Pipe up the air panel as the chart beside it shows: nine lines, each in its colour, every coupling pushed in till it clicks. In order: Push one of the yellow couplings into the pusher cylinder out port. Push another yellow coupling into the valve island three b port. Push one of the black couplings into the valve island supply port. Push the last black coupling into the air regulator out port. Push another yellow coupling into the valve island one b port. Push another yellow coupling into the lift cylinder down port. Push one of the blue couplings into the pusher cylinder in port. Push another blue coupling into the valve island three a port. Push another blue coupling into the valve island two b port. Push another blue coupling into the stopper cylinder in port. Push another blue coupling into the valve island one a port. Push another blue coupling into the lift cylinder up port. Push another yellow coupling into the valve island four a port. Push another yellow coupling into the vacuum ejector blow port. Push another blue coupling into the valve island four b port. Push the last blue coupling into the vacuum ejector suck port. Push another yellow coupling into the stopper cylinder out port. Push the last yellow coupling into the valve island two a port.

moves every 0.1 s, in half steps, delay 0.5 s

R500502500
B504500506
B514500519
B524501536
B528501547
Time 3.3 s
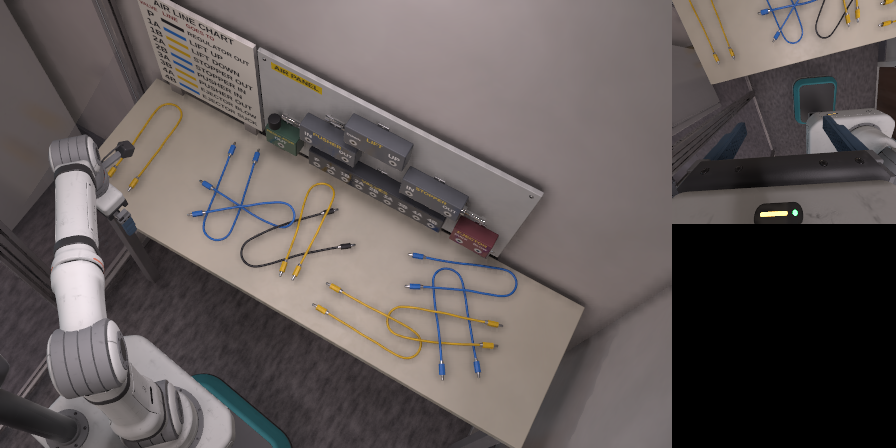C567 R397826390500600501580501439110e421751302

R498502501 B525500548
B517501539
R499502498
hold
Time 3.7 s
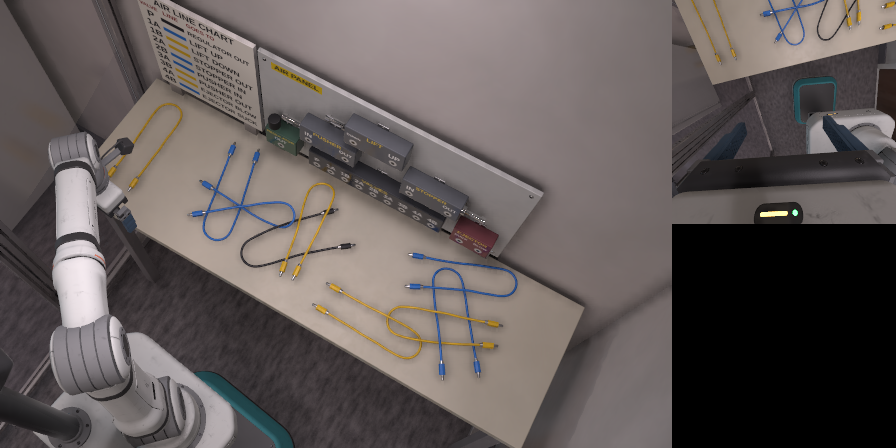C567 R397826393500600501581501441110e422751304

hold
R500502500
hold
hold
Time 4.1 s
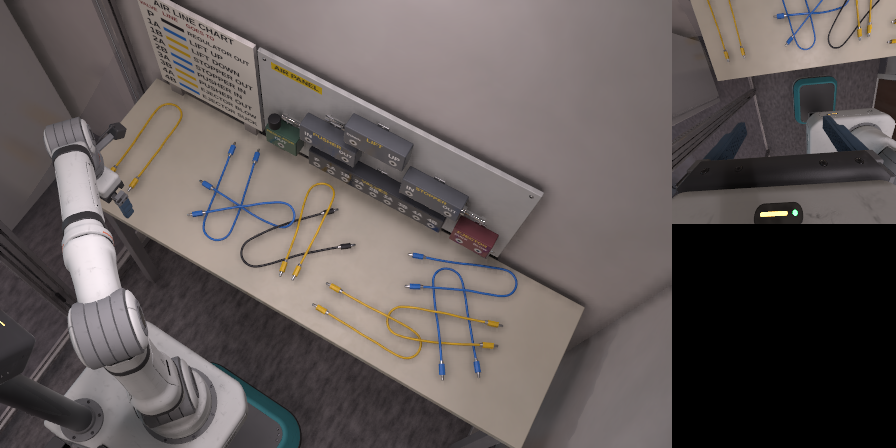C567 R394826399500600501585501448110e427751313

hold
hold
hold
B500500500
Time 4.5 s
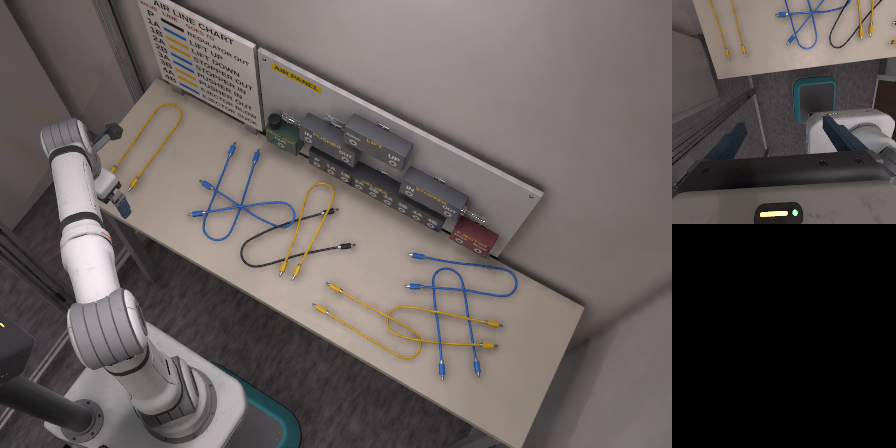C567 R393826398500600501586501449110e427751313

R500508500e500506500
R500520500e500518500
R500532500e500530500
R500540500e500538500
R500550500e500542500
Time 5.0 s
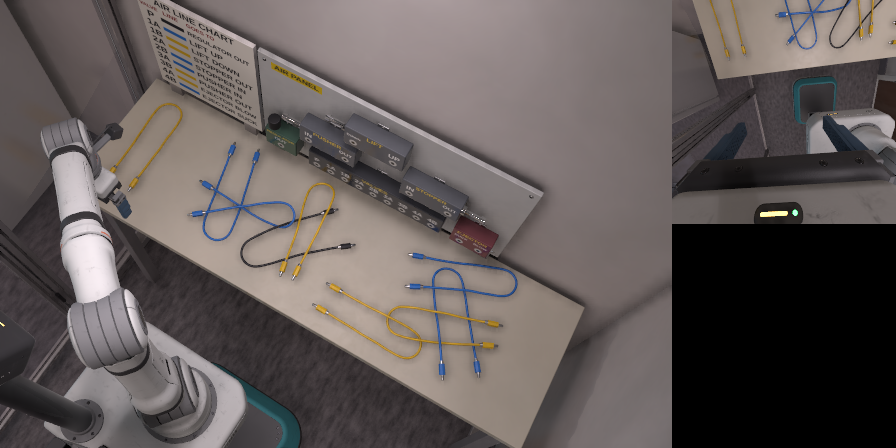C567 R393826398500600501586501449110e427751313

R500556500e498542501
R500550500e500542500
R500542500e500542500
R500540500e500542500
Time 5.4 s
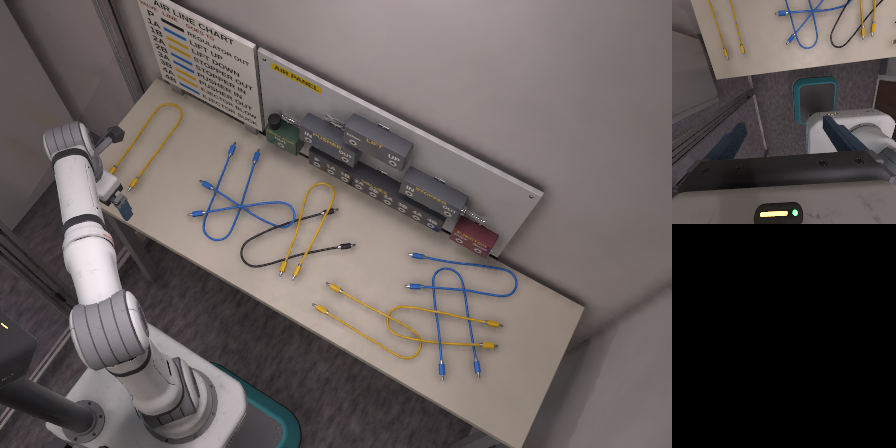C567 R393830398500600501586501449110e427754313

R500544500e500542500
R500546500e500542500
R500544500e500542500
R500540500e502542499
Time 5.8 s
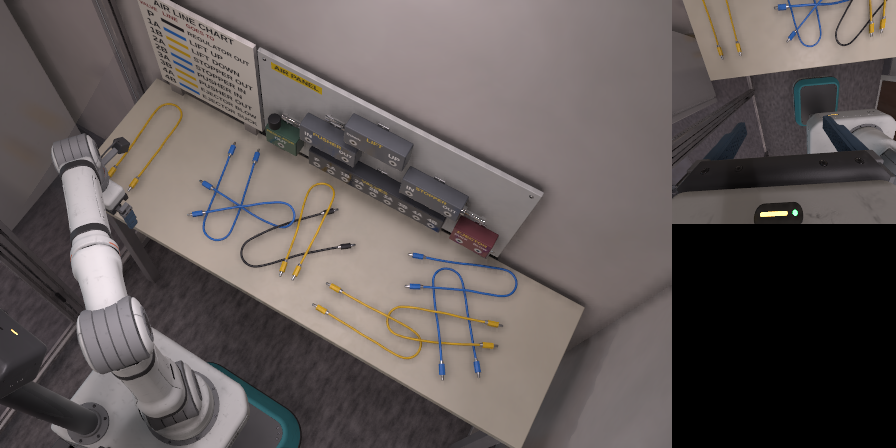C567 R393841398500600501586501449110e426763313

R500542500e502542499
R500546500e500542500
R500544500e500542500
R500542500e502542499
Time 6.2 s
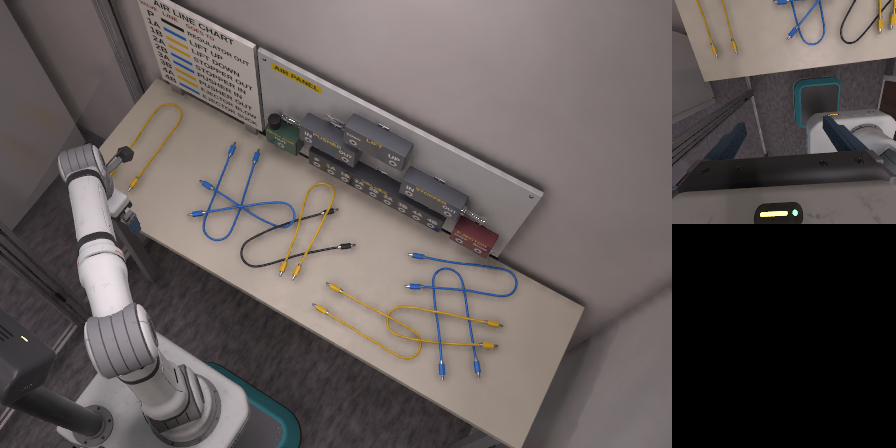C567 R393850398500600501586501449110e426772314

R502544499e502542499
R500542500e502542499
R500540500e500542500
R500536500e501542497
